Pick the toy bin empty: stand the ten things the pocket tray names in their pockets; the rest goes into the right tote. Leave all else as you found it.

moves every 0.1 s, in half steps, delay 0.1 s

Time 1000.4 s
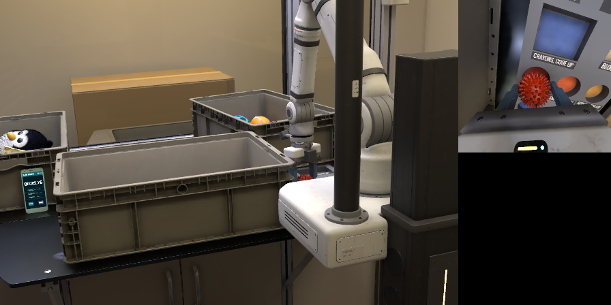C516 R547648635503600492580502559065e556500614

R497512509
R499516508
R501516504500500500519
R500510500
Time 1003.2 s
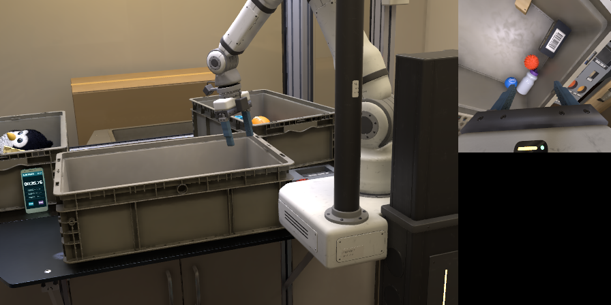C516 R500608625518598497562491578080e544488584

R502600500
R500584500
R500560500
R500532500
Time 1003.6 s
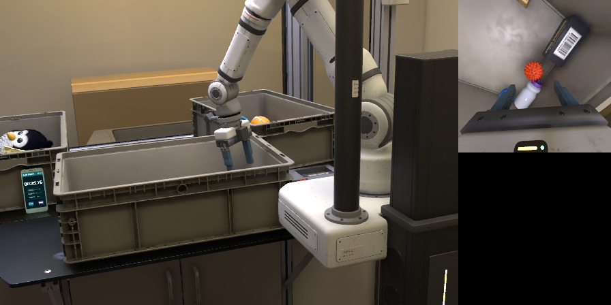C516 R500628625518598497561491578080e534496592

R500512500
hold
hold
R502520500
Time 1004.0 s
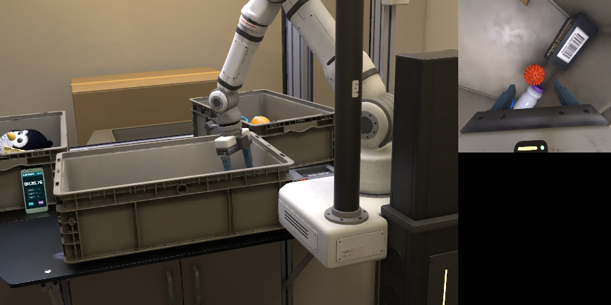C516 R500633625517598498561491578080e532498594

R504542501
R506556501
R506556501
R508552499
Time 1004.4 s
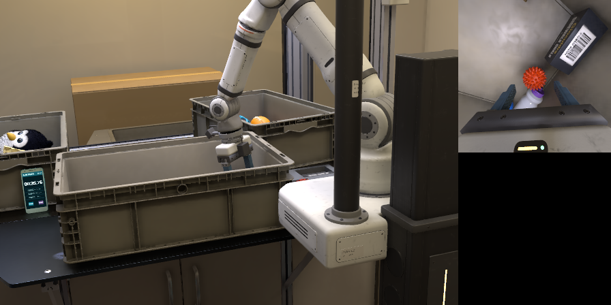C516 R501640625517598497561491578080e528502597

R508546499
R506538499
R506532499
R504520499
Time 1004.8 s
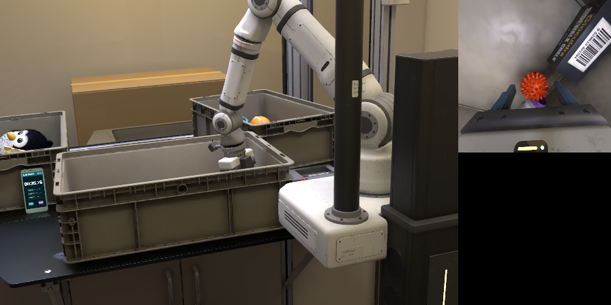C516 R502650625517598497561491578080e524508601

hold
hold
R500498498500500500460
R500498500500500500460
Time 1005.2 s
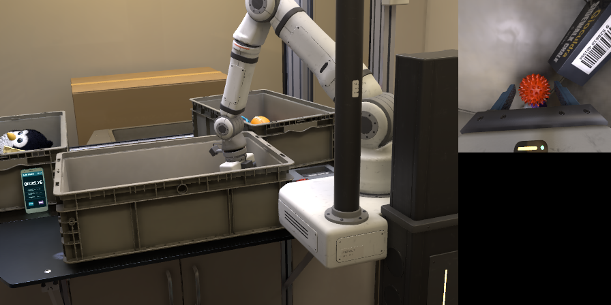C516 R503652625517598498561491578080e523509602

R500500500500500500460
R500500500500500500460
R500500500500500500460
R500500500500500500490
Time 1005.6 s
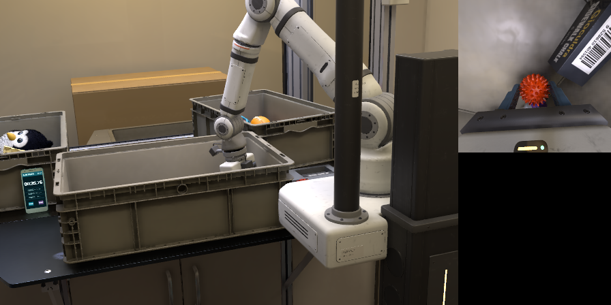C516 R503652625517598498561491578060e523509602

R500500500500500500490
R500500500500500500490
R500498500500500500490
R500498500500500500490
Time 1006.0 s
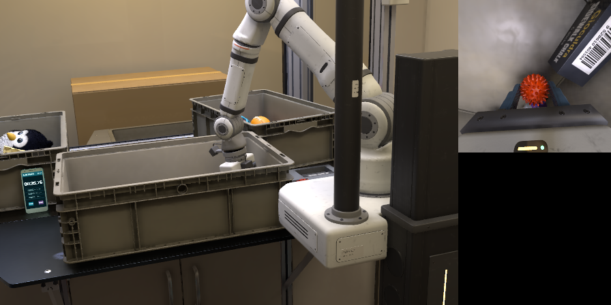C516 R503652625517598498561491578058e523509602

hold
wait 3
R498478498
R493454497
R490432498
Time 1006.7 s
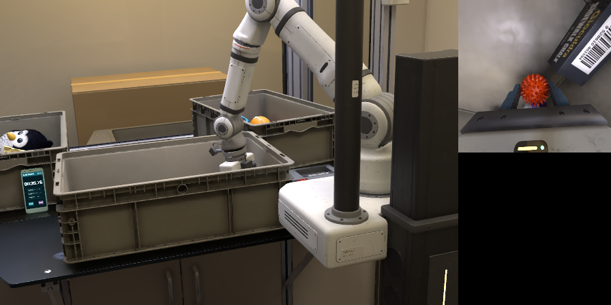C516 R502651625517598497561491578057e523508602

R490424498
R488410498
R488400498
R485390496
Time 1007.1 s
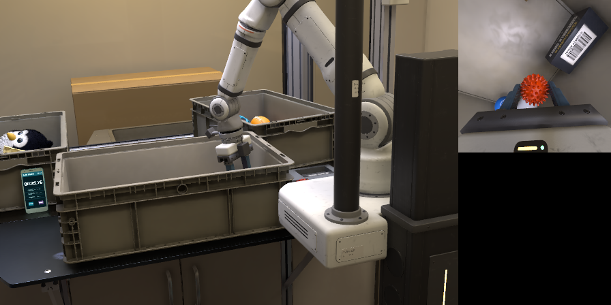C516 R500635625517598498561491578057e530499595

R490386498
R504386501500498500500
R527392506498496502500
R561418515499492504500
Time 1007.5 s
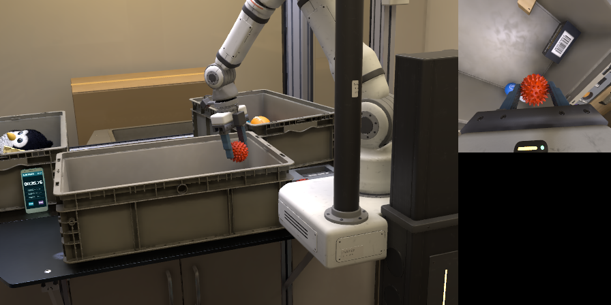C516 R498612624517599498561491579057e542489585

R590450523497490505500
R609478526496488503500
R613492528498486502500
R613500528498486502500
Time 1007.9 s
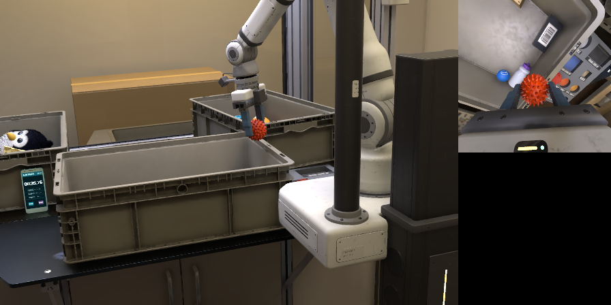C516 R514600628513599497556495583057e557482579

R616502529499486504500
R616506529499488504500
R614512529501488504500
R607530526500488502500
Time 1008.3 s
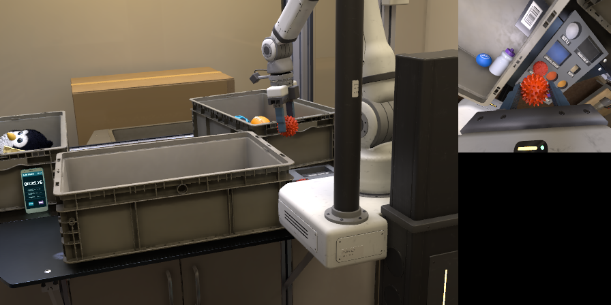C516 R538600634510599497548498588057e567480577

R597552526500490502500
R580578520500492500500
R563594517500494500500
R548604513
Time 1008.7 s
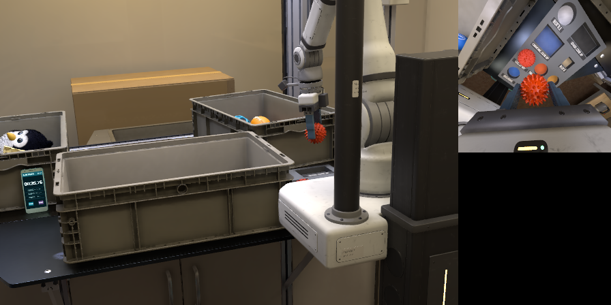C516 R557610640508600497542499591057e571481583

R538606510500498500500
R525604506
R512600502
R506594499
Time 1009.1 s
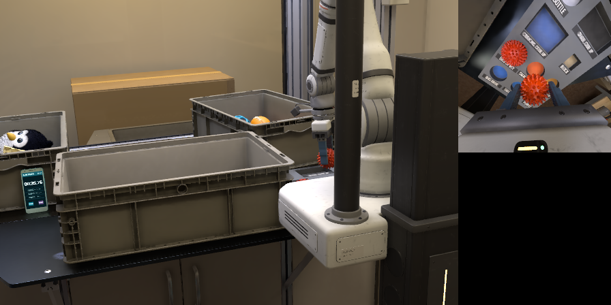C516 R566631642508600496540500592057e570489603

R502584498
R500566500
R500548500
R500526500
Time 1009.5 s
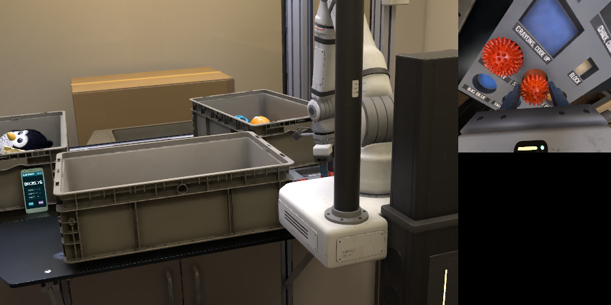C516 R566648642508600497540500592057e567500618

hold
hold
hold
R500500498500500502519
